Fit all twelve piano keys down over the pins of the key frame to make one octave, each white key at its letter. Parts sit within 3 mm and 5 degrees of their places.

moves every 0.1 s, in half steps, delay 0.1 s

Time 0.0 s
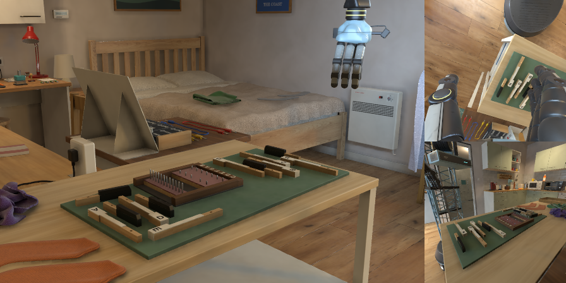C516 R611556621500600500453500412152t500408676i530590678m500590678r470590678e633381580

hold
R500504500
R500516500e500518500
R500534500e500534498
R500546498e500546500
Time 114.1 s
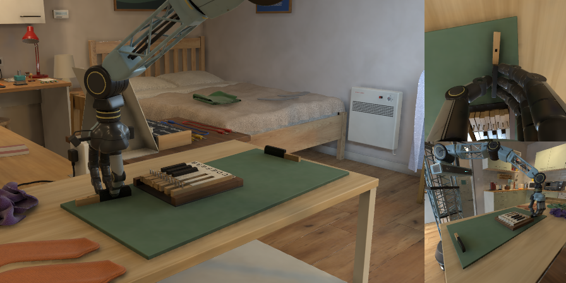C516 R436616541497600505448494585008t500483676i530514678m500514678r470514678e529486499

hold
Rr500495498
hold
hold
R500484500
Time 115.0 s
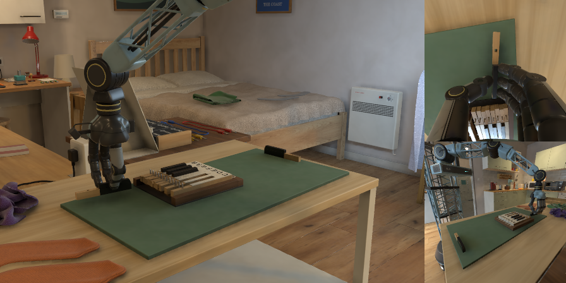C516 R436610541497600505448494585007t500484675i530513678m500514678r470514678e529480498

R560458518500496500500
R588476524500492500500
R604492532500490500500
R614500536502492500500
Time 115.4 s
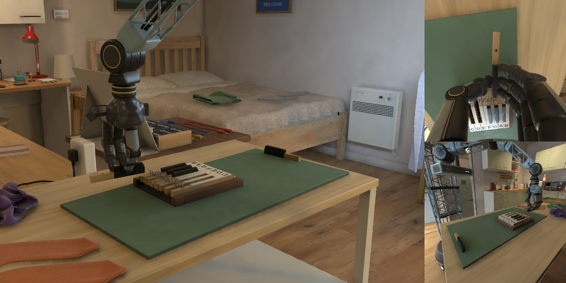C516 R448601544496600505445493583007t500484675i530513678m500514678r470514678e532461496

R614502534502492498500
R612504532500492498500
R604506532500492500500
R586508526500492500500
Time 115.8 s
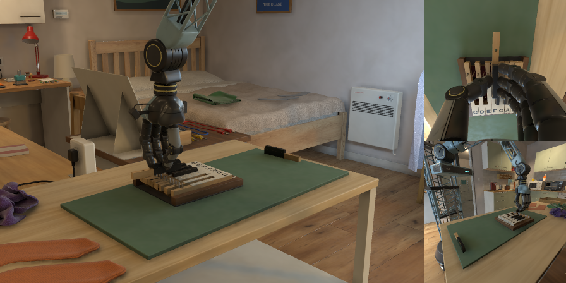C516 R476601552494600506439492579007t500484675i530513678m500514678r470514678e538441504

R564508518500494498500
R538506510
R518502506
hold
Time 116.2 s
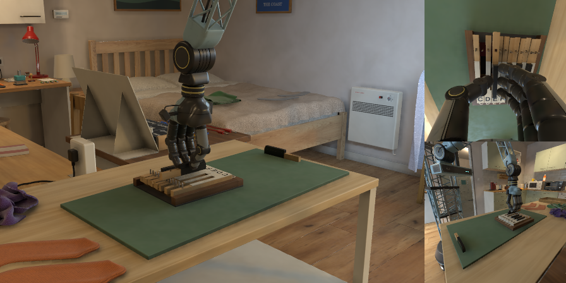C516 R487603556494600506436492577007t500484675i530513678m500514678r470514678e541438509

hold
hold
hold
hold
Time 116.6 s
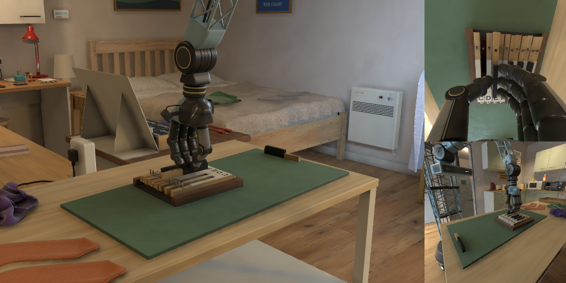C516 R488603556495600506437492577007t500484675i530513678m500514678r470514678e541438509

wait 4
R500502500
R500504500502500502500
R500504500
R500504500502502502500
R500506502
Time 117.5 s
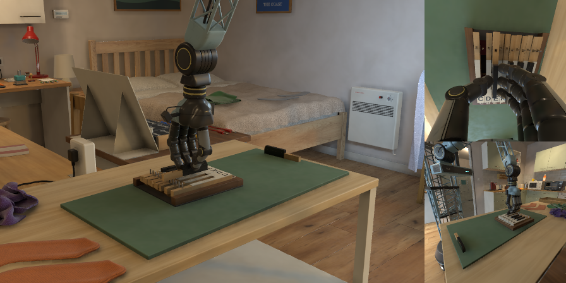C516 R488604556494600507437491577007t500484675i530513678m500514678r470514678e540438509

R500508500
R500510500
R500510500
R500510500
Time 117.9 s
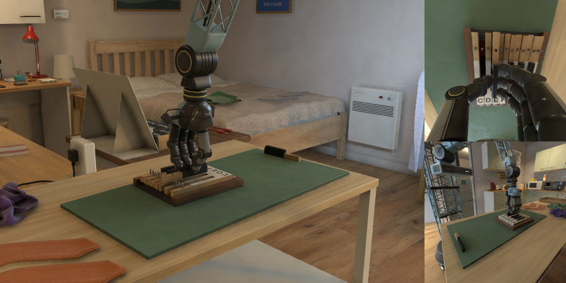C516 R488606556494600508437490577007t500484675i530513678m500514678r470514678e540440509

R500508500
R502508500t500508497
R502510500
R500510502
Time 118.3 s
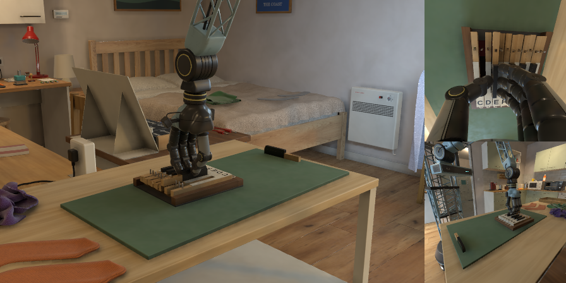C516 R488608556494600507437490577007t500484675i530513678m500514678r470514678e539441510

R500510502
R500506500t500504498i500497499m500497499r500497499
R500502500t500501500i500500501m500500501r500499500
Rt500499500i500501500m500501500r500501500
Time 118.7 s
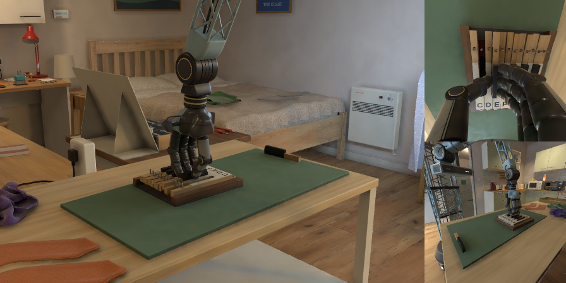C516 R488610556494600507437490577007t500483676i530513678m500514678r470514678e539442510

hold
Rt500499499i500501499m500501499r500501499
Rt500499500m500502500r500502500
Rt500497500i500503500m500503500r500503500
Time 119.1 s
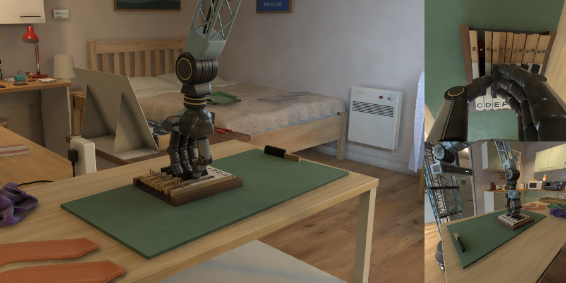C516 R488610556494600508437490577010t500482676i530515678m500515678r470515677e539442510

Ri500503500m500503500
Ri500503500
hold
hold
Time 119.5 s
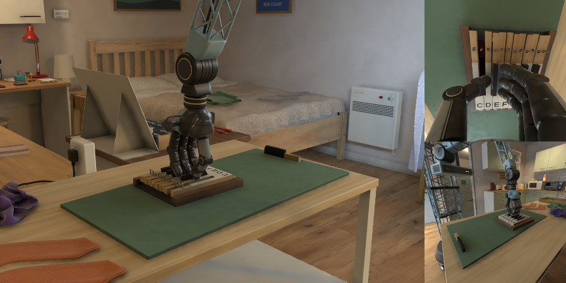C516 R488610556494600508437490577016t500479676i530518678m500518678r470518678e539442510

hold
R500494500
R500490500
R502484502500498500500
R508480510500494500500
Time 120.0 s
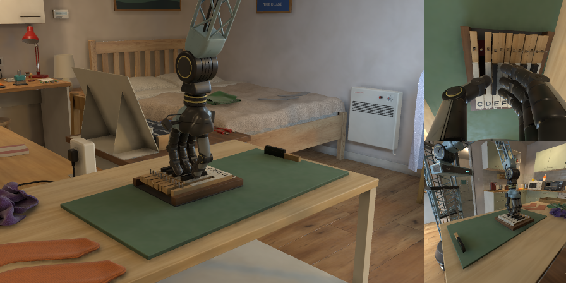C516 R488608556493600508437490577016t500479676i530519678m500519678r470518678e539441510

R526482532500482500500e516478536
R546486554498470500500e526474568
R560492572498460500500e538474598
R568498582498454498500e546480614
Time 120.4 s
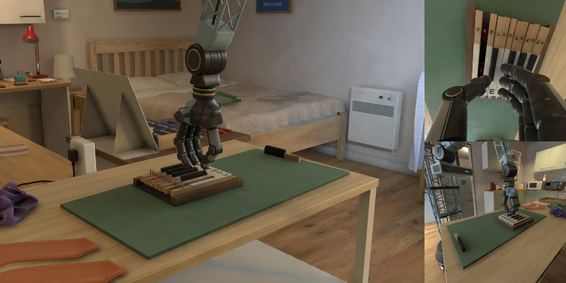C516 R497605567492600506422490562016t500479676i530519678m500519678r470518678e545435523

R568500584498452498500e554484618
R570498586500452500500
R572500586500452500500
R574500588498450498500
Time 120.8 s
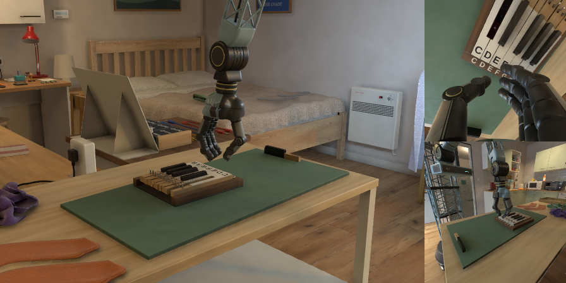C516 R512605585491600503405491530016t500479676i530519678m500519678r470518678e557432548

R576500592498450498500
R576498596500448500500
R578498598500446500500
R582500600500444498500
